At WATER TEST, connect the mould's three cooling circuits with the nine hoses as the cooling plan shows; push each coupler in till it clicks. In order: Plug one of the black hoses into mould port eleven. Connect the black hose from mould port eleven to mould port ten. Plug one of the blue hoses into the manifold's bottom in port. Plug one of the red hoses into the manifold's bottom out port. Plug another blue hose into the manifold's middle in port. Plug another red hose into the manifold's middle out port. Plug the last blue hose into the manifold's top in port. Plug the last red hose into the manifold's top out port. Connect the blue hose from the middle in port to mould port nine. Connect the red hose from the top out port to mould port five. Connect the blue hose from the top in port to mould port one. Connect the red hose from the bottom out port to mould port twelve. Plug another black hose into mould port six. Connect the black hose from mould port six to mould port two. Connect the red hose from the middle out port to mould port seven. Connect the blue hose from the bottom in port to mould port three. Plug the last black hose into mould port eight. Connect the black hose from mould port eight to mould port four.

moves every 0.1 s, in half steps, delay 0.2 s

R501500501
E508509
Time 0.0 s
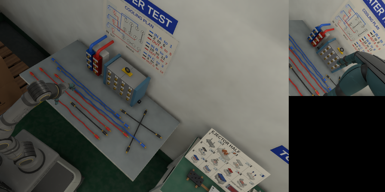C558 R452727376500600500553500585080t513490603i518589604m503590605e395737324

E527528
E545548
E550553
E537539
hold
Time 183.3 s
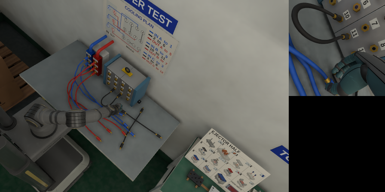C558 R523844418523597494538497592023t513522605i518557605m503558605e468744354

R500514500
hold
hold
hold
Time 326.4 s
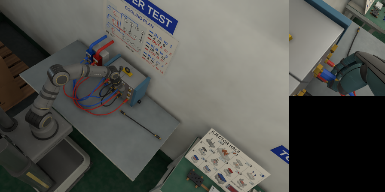C558 R520805444485589544569541441010t511528604i518552605m504550605e441728404

R507498521
Rt506521492m500491496
R500498506t504521492m500492497
R497500497
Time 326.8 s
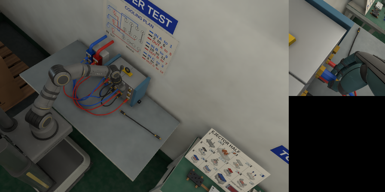C558 R520805445485589544569541440010t511528604i518552605m504550605e442728405

R496500496
R497500497
hold
hold
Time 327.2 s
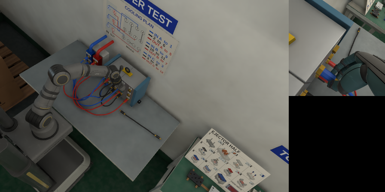C558 R520805445486589544570541441010t512528604i518552605m503550606e441727404

Rt501511497i499493498m500496499
Rt499500500i499500500m500499500
Rt500499500i500501500m500501500
Rt500499500i500501500m500502500
R499500499t500498500i501502500m500502500
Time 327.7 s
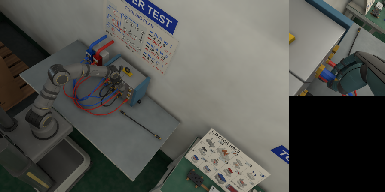C558 R520805445486589544570541441013t512526605i518554606m503551606e441727404

Rt500498500i500502500m500503500
Rt500495499i500505499m500506499
Rt500496500
Ri500501500
hold
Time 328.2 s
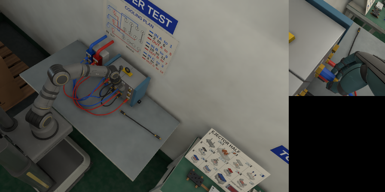C558 R520805445486589544570541441020t512523604i518558605m503555606e441727404

R496488493
R488468481500498500500i499499500
R475452465497490497500
R466448450496474493500
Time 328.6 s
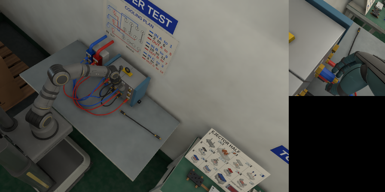C558 R519804444486589544570541441024t512521605i518558606m503558605e440726402

R472462436493458490500
R489480425492444486500
R520496426492436483500
R550508436493432481500
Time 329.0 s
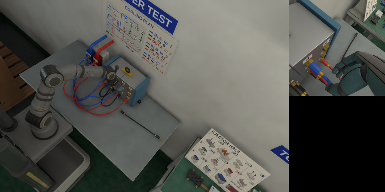C558 R514797435483590539581536453024t512521605i517558605m503558605e433718392

R566520448495430480500
R570530458499430479500
R563544465502428479500
R556556469503430477500
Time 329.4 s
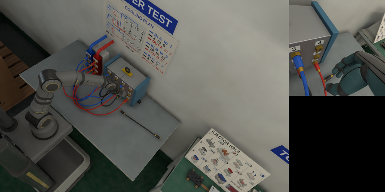C558 R522799424479594527597524490024t512521605i517558605m503558605e440718386

R547568474505430479500
R540576478509430480500
R536582480512428480500
R533588482515430483500
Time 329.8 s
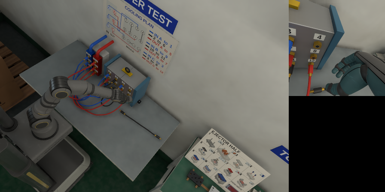C558 R531809418481596520594512533024t512521605i517558605m503558605e453723378

R527588485515434483500
R523586489514444486500
R514576492513456490500
R509564495509470495500
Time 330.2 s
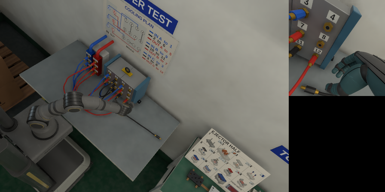C558 R537824415482597519573500569024t512521605i517558605m503558605e468737367

R504544499506482497500
R501524499
hold
hold
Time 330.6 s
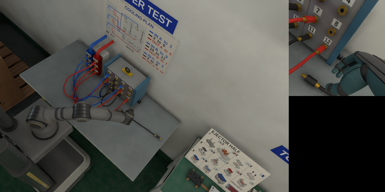C558 R539835414482596521559493580024t512521605i517558605m503558605e474746364

R500500503
hold
R491506508
R478518518
R471530525
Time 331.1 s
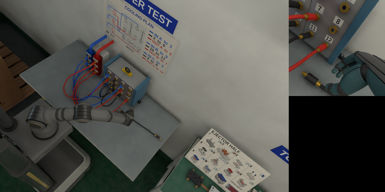C558 R539836414482596521559493581024t512521605i517558605m503558605e474746364

R475538521
R486540514
R493538507499500499500
R497532503
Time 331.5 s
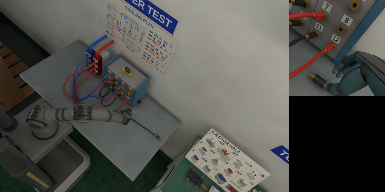C558 R534841417482596521559493581024t512521605i517558605m503558605e475748363

R499524501
R500516500
hold
hold
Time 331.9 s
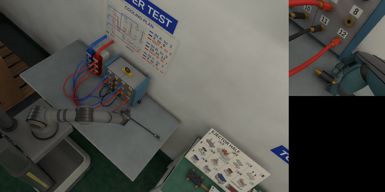C558 R534846418483596521559493581024t512521605i517558605m503558605e476751363

hold
Rt500506500i500495500m500495500
hold
Ri500494500m500495500
Rt500506500i500494500m500495500
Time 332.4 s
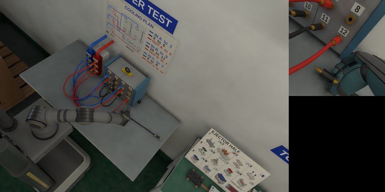C558 R534847418483596521559493581020t512523605i517556606m503556605e476751363

Rt500501500i500499500m500495500
Rm500494500
Rm500494500
Rm500494499
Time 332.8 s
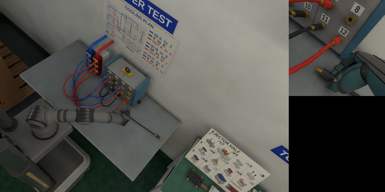C558 R534847418483596521559493581014t512525605i517553606m503551606e476751363

Rt501508498i500495498m501498498
Rt502516495i500490497m501495497
Rt502524491i500486495m501494496
Rt502521492
